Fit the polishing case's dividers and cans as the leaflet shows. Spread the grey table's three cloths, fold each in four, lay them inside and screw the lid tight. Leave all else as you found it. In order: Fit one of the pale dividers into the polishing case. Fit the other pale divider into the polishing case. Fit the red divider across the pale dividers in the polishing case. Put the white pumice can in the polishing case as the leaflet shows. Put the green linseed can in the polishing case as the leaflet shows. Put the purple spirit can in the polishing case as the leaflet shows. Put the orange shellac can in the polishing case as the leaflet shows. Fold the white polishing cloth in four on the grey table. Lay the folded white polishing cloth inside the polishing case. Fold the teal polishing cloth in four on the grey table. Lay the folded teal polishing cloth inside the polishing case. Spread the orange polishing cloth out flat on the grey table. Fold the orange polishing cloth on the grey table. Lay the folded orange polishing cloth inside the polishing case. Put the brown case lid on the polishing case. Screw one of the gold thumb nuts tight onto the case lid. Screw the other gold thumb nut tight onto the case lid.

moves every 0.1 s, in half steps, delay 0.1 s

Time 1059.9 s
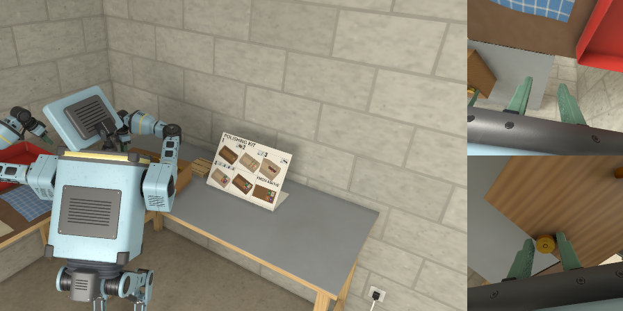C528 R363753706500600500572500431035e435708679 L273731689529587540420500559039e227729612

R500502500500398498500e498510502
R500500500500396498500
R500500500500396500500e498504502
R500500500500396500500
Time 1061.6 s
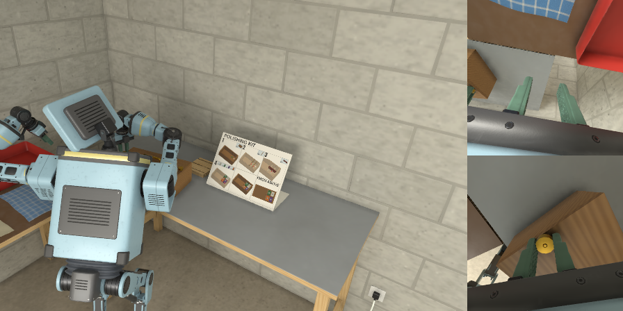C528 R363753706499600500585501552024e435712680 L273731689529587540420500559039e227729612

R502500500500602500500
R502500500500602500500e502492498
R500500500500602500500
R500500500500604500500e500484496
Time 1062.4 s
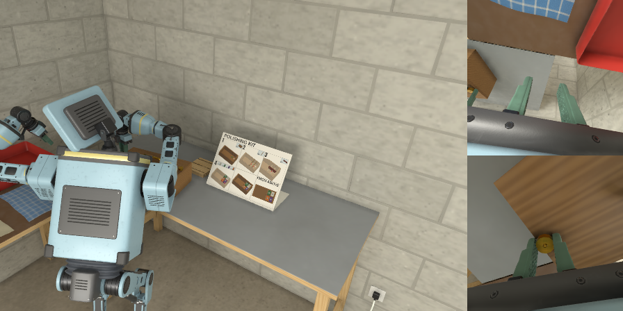C528 R363754706500600499560500420024e435707679 L273731689529587540420500559039e227729612

R500500500502602500500e498484496
R500500500500602500500
R502500500502604500500e502482494
R502498500502604500500
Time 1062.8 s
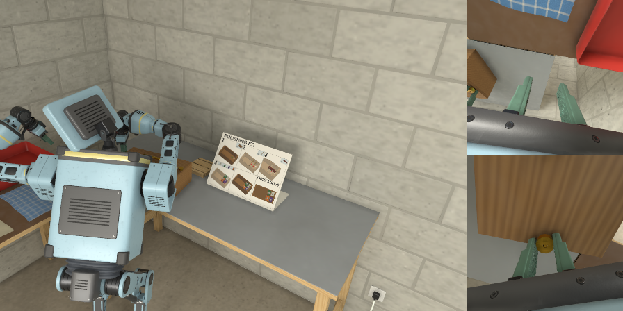C528 R363754706500600500486499401024e435704678 L273731689529587540420500559039e227729612

R502498500500602500500e500482494
R500498500502602500500
R500498500502604500500e500480492
R500498500500604502500
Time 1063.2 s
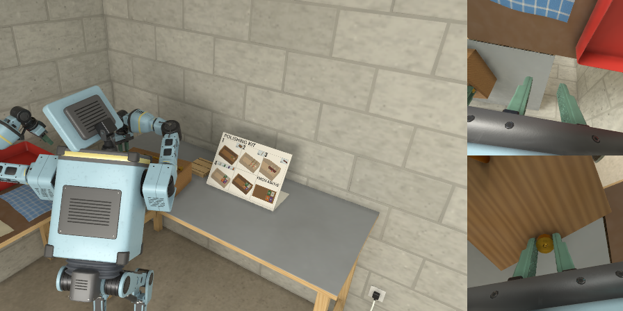C528 R363754706500600499420500440024e435701677 L273731689529587540420500559039e227729612

R502498500502602502500e500482494
R502498500502604500500e498476490
R500498500500604500500
R500498500500604500500e496478490
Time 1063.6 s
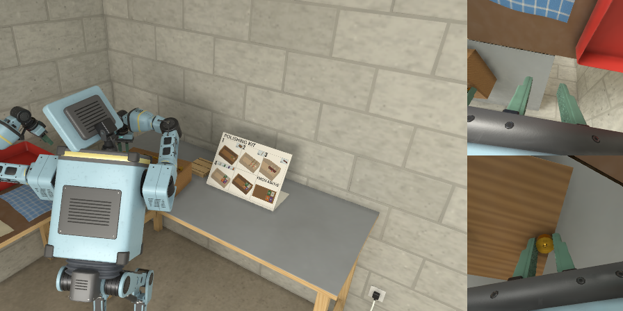C528 R363754706500600500401500513024e434697675 L273731689529587540420500559039e227729612

R500498500500604502500
R502498500500602502500e496474488
R502498500500602500500
R500498500502604500500
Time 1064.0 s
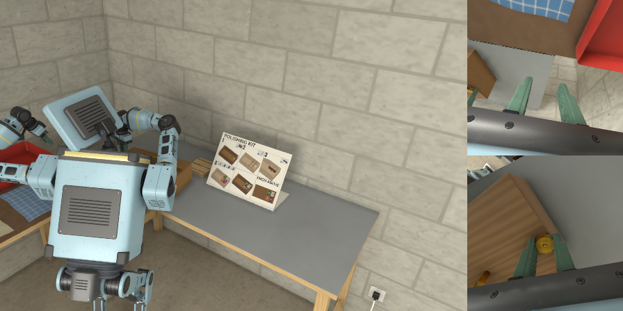C528 R363754706500600499440501580024e433692673 L273731689529587540420500559039e227729612

R500498500502604500500e492476486
R500498500500596500500
R502498500500558500500
R502498500502520500500
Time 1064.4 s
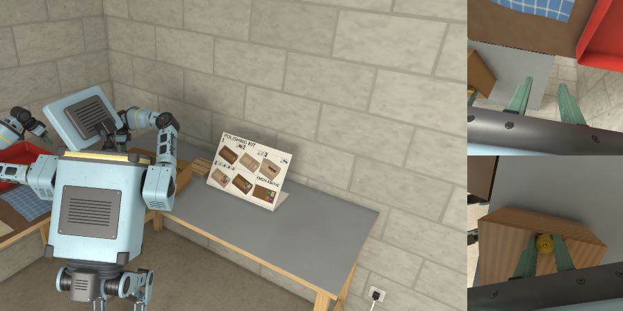C528 R363754706500600499500501600024e431688671 L273731689529587540420500559039e227729612

hold
hold
R500498500500498500511
hold
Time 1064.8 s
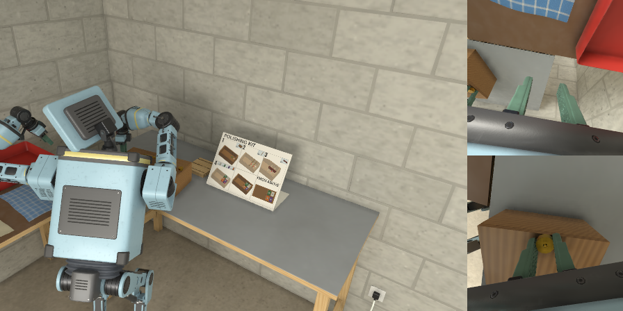C528 R363754706500600499501501600024e431688671 L273731689529587540420500559039e227729612

hold
R500498500
hold
hold
R500500500500494500500
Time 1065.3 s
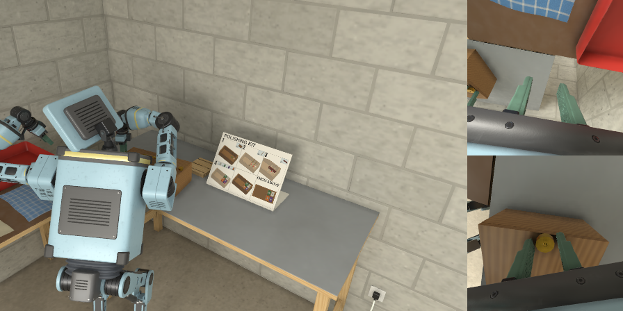C528 R363753706500600499501501600035e431688671 L273731689529587540420500559039e227729612

R500500500500456500500e504504502
R500502500500416500500
R500502500500400500500
R502502500500398500500e510522512
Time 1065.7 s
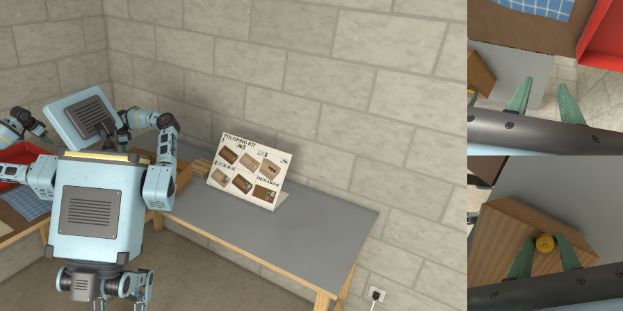C528 R363753706500600500451500587035e433691673 L273731689529587540420500559039e227729612

R502500500500398500500
R500498500500398500500
R500500502500398498500e502522510
R500502502500398498500
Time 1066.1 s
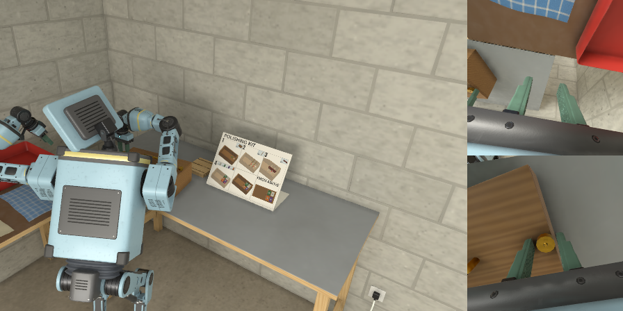C528 R363753706500600500404500528035e434696675 L273731689529587540420500559039e227729612

R498500500500396500500e504516506
R500500498500396500500
R500500500500398498500
R500502500500396500500e502514506
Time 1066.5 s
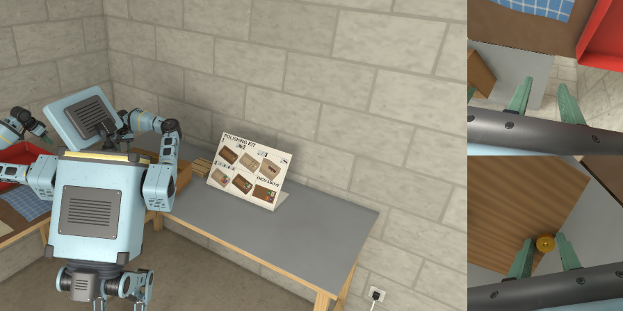C528 R363753706500600500413500451035e435700677 L273731688529587540420500559039e227729612

R500500500500398500500
R500500500500396500500
R500502500500396498500e500518506
R500500500500398498500
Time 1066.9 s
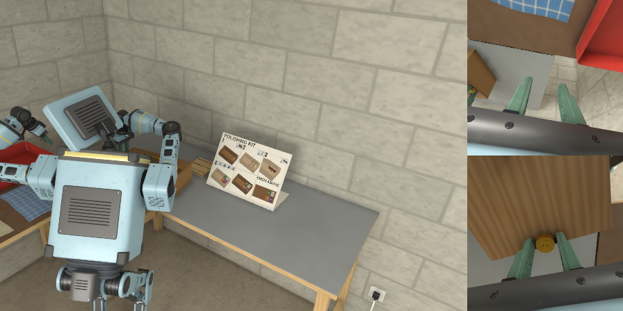C528 R363753706500600500473500404035e435704678 L273731689529587540420500559039e227729612

R500500500500396500500e500512504
R500500500500396500500
R500500500500398500500
R500500500500398498500e496512504
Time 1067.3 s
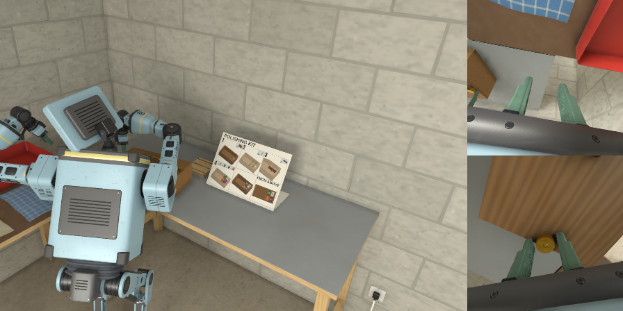C528 R363753706499600500557500418035e435707679 L273731689529587540420500559039e227729612

R500500500500396498500
R500500500500396500500e500506502
R500500500500398500500
R500500500500396500500
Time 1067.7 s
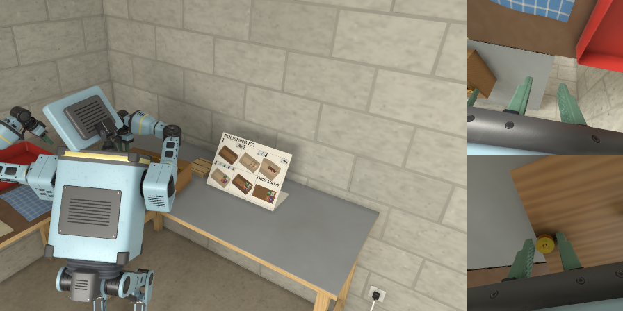C528 R363753706500600500596500472035e435709680 L273731689529587540420500559039e227729612

R500502500500396500500
R500500500500398500500e500508502
R500500500500396498500
R500500500500404498500
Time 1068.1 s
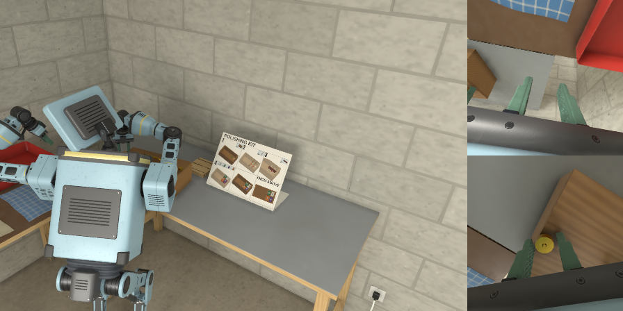C528 R363753706500600500582500557035e435712680 L273731689529587540420500559039e227729612

R498500500500442500500
R500500500500480500500
R500500500500496500500
R500500500500500500465e502492498
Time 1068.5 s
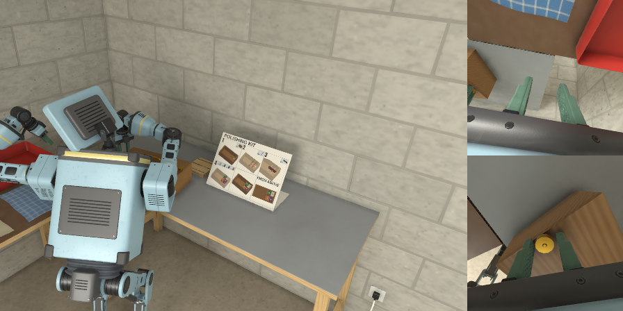C528 R363753706500600500571500570035e434713680 L273731689529587540420500559039e227729612

hold
hold
hold
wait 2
R500500500500538500500
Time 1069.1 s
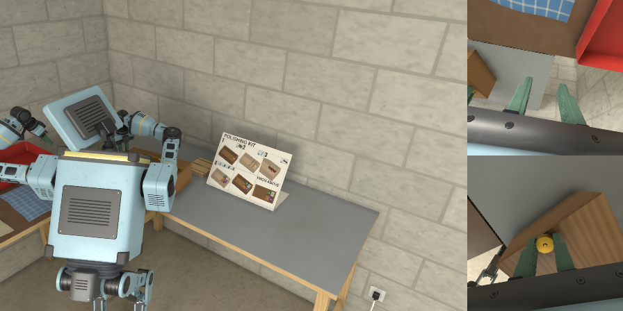C528 R363753706500600500571500570024e435712680 L273731689529587540420500559039e227729612

R500500500500576500500
R500500500500588502500e504492498
R500500500500590502500
R500500500500590500500
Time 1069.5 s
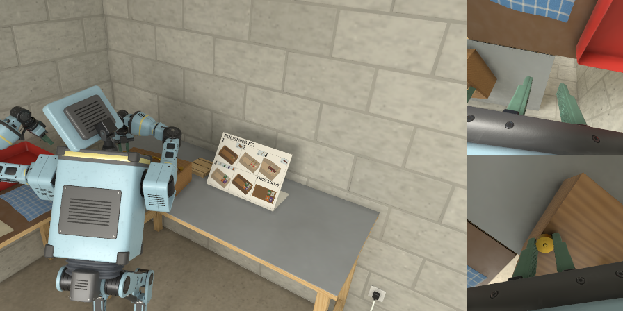C528 R363753706500600500597500524024e435711680 L273731689529587540420500559039e227729612

R500500500500588500500e502486496
R500500500500588502500
R500500500502590502500
R500500500502590502500
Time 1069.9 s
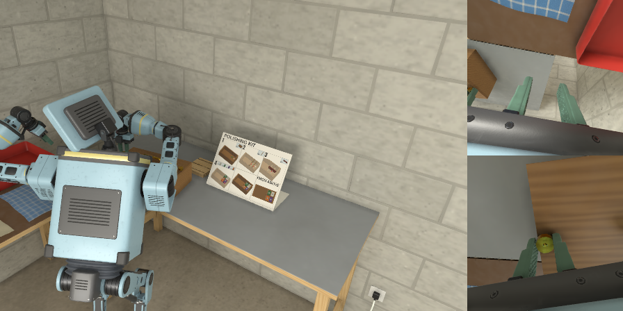C528 R363753706500600499590500457024e435709679 L273731689529587540420500559039e227729612

R500500500500588502500e504486496
R500500500500588502500
R500500500500588502500
R500500500500590502500
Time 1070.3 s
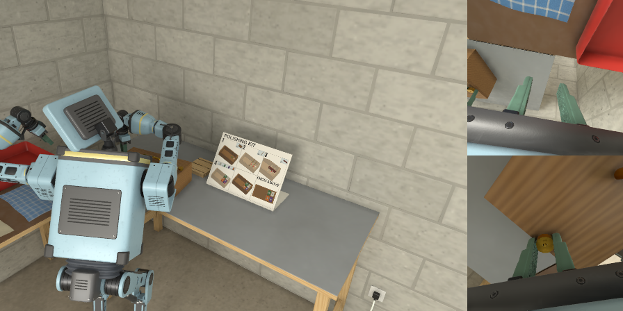C528 R363753706500600500544500410024e435707679 L273731689529587540420500559039e227729612

R500500500500590500500e502484494
R500500500502590500500
R500500500502590500500
R500500500500588500500e500484494
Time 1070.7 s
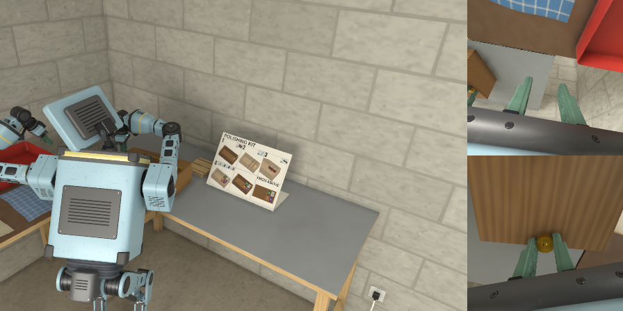C528 R363753706500600500477499403024e435704678 L273731689529587540420500559039e227729612

R500500500502588500500
R500498500502590500500
R500498500500584502500
R500498500500552500500
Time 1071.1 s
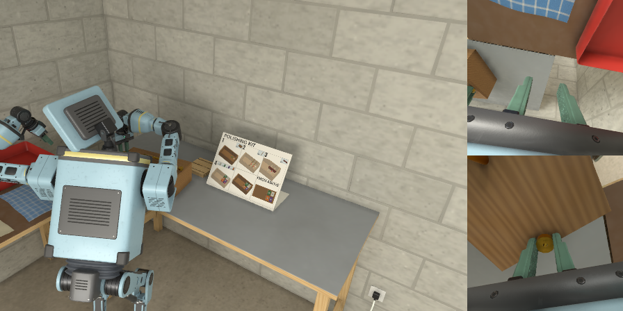C528 R363754706500600499422500438024e435701677 L273731689529587540420500559039e227729612

R500498500500518500500
hold
hold
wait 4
R500496500502514500500e500488496
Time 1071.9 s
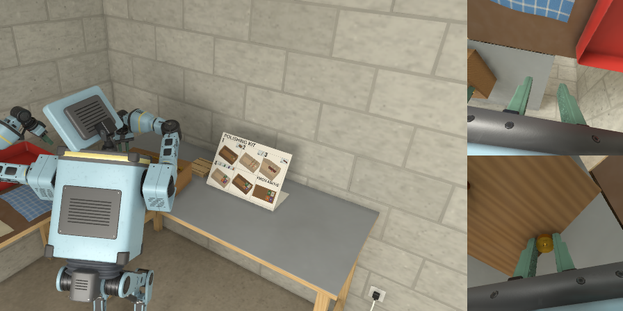C528 R363754706500600499413500451024e435701677 L273731689529587540420500559039e227729612

R500496500502530500500
R500496500500536500500
R500496500500536500500
R500496500500534500500
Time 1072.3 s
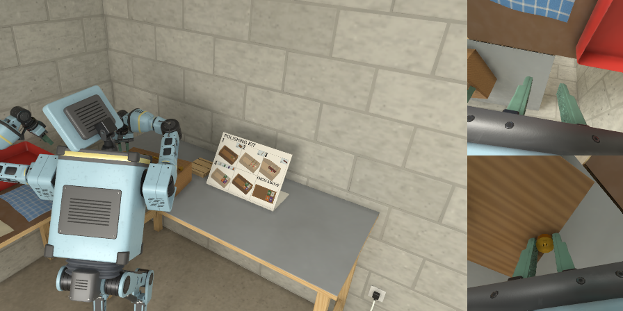C528 R363754706500600500405500469024e435699677 L273731689529587540420500559039e227729612

R500496500500536500500
R500496500500536500500e500488494
R500496500500536500500
R500496500502536500500
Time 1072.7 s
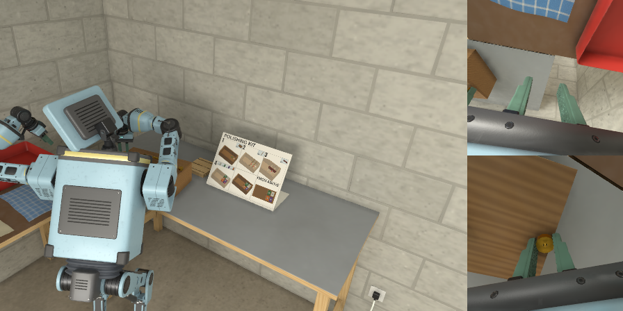C528 R363754706500600499400500494024e434698676 L273731689529587540420500559039e227729612

R500496500502538500500
R500498500500538500500
R500498500500536500500e498488494
R500498500500522500500
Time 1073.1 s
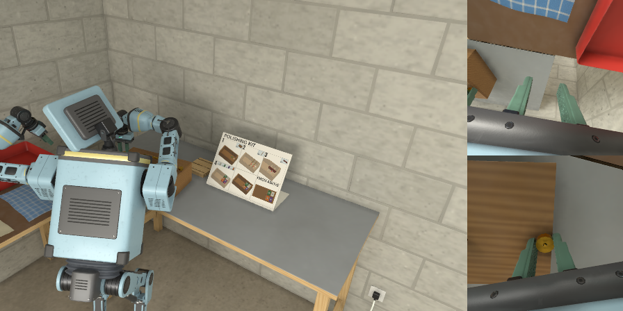C528 R363753706500600500402500520025e434696675 L273731689529587540420500559039e227729612

R500498498
hold
hold
R500498498500516500500
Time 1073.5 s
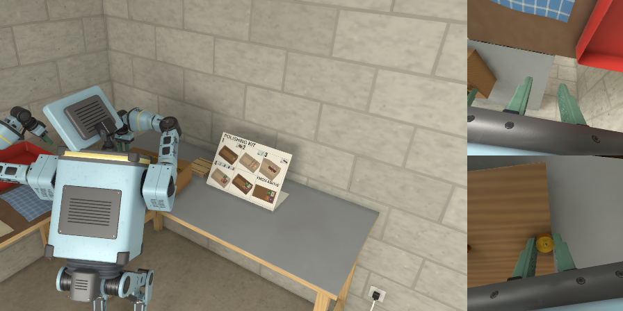C528 R363753706500600500404500527025e434696675 L273731689529587540420500559039e227729612

R500498498500530500500
R500498500500534500500
R500498500500534502500
R502498500500534502500
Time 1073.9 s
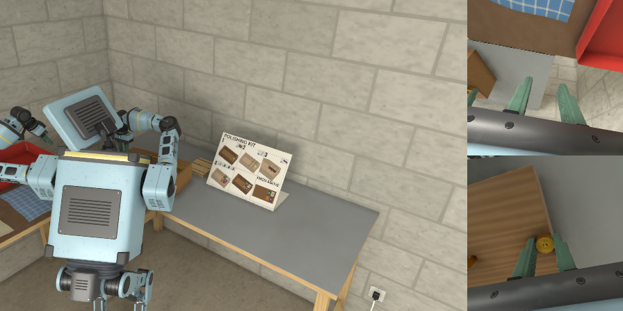C528 R363753706499600500413500550026e434695675 L273731689529587540420500559039e227729612

R502498500500532500500
R502498500500532500500e496486494
R500498500500532500500
R500498500500532500500
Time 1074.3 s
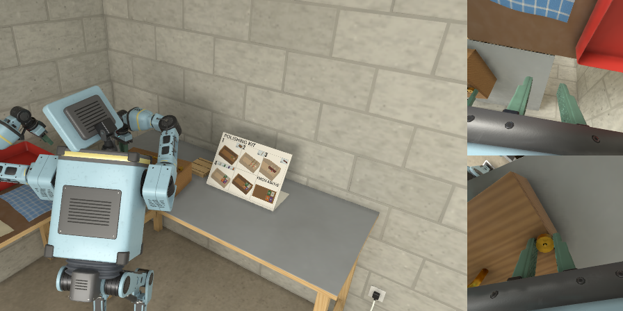C528 R363753706499600500426500567024e433693674 L273731689529587540420500559039e227729612

R500498500500532500500
R502498500500532500500
R502500500500532500500
R500500500500522500500
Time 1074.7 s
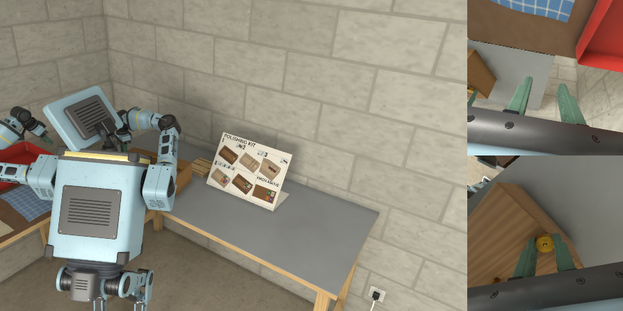C528 R363753706500600500443500582025e433692673 L273731689529587540420500559039e227729612

hold
hold
hold
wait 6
R500502500500502500507
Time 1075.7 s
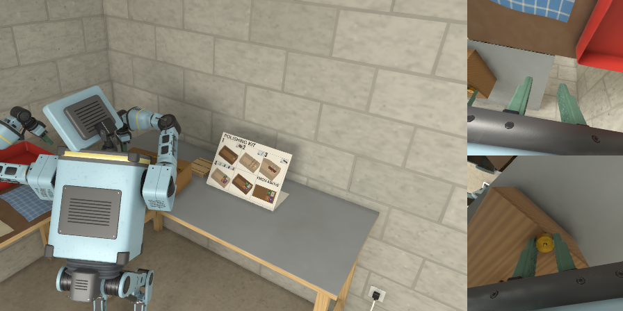C528 R363753706500600500446500584025e433692673 L273731689529587540420500559039e227729612

hold
R500496500500502500516
R500490500
R500476500500500500516
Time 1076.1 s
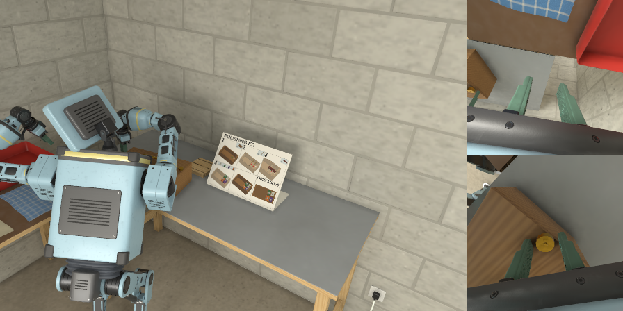C528 R363752706500600500447500584041e433692673 L273731689529587540420500559039e227729612

R500460498
R502448496500500500511e498474486
R506442496500498500500e500472484
R518440490500496500510
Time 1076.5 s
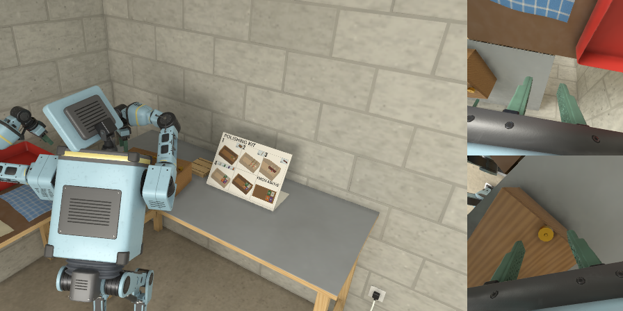C528 R363742706500600500446500584066e433687670 L273731689529587540420500559039e227729612

R534442483500492500500e534484491
R551446475500486500510e554490493
R567452468500482500500
R575456462500482500509
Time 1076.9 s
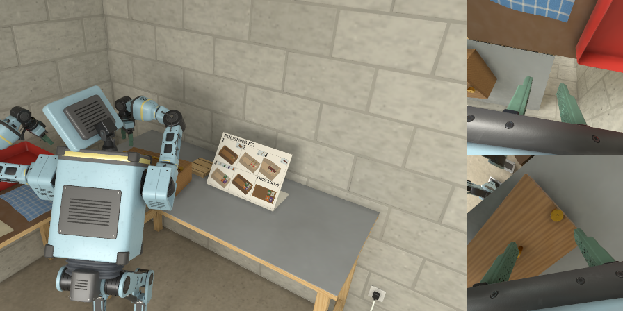C528 R374730700499600500438499578086e444684668 L273731689529587540420500559039e227729612

R579458460500482498500
R579462458498480498506
R581466458498480500500e579492466
R583472456500480500503
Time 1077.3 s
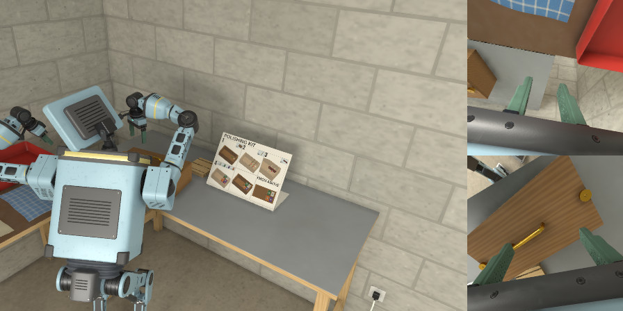C528 R392721692499600500427499568101e462681661 L273731689529587540420500559039e227729612

R585476454500480498500
R585480452498482498503
R585482452498482500500
R581484456498482500500e569514456
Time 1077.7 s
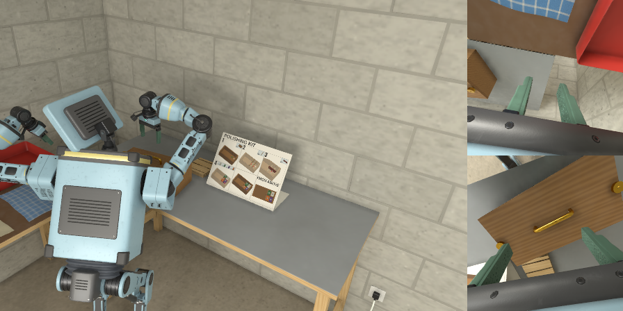C528 R410716681499600501418499557107e480684653 L273731689529587540420500559039e227729612

R571484462498484498500e555510457
R555488469498488498500
R537492479500492500500
R520496489500494500500
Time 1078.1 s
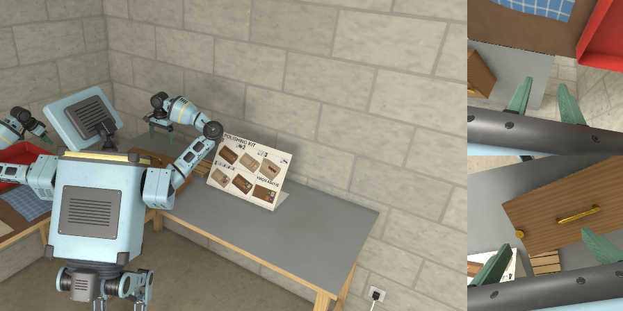C528 R423713674499600500413499549107e490686645 L273731689529587540420500559039e227729612

R508498496
R502500500
hold
R500500500
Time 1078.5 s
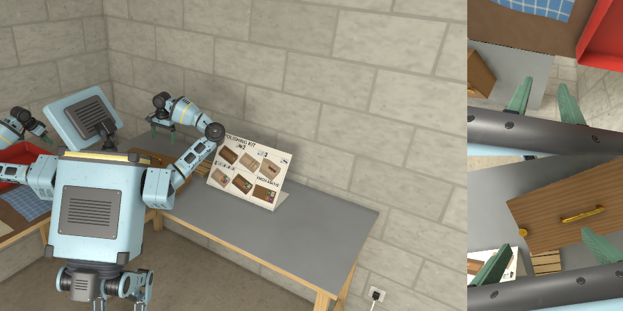C528 R424713674500600500412500548107e491686644 L273731689529587540420500559039e227729612

hold
hold
hold
hold
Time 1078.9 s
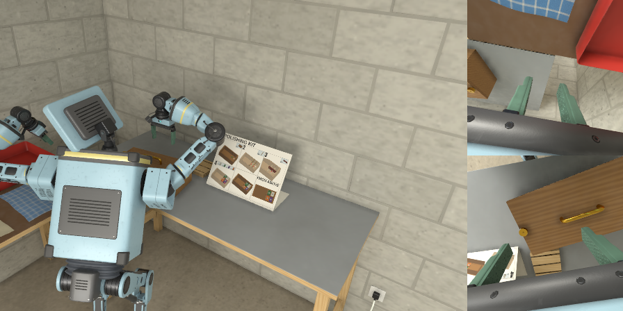C528 R424713674500600500412500548107e490686644 L273731689529587540420500559039e227729612

hold
hold
hold
hold
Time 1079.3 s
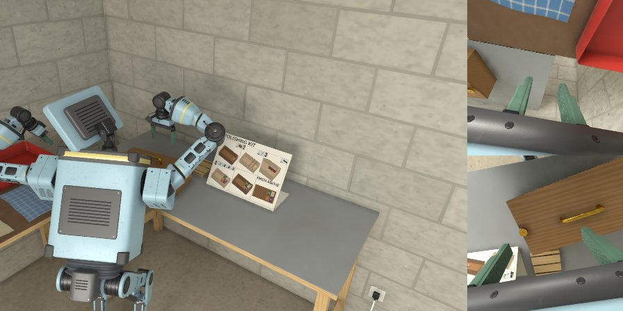C528 R424713674500600500412500548107e490686644 L273731689529587540420500559039e227729612

done
